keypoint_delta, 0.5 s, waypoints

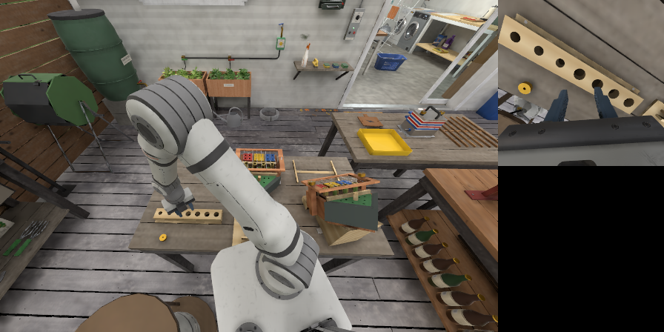R -280 692 325, 1 100 1, 82 -1 57, 43. Base. Head -17 50. Camera 789, 0 76 65, 100 0 0

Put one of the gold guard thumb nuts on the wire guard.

R395551412506499489490500508
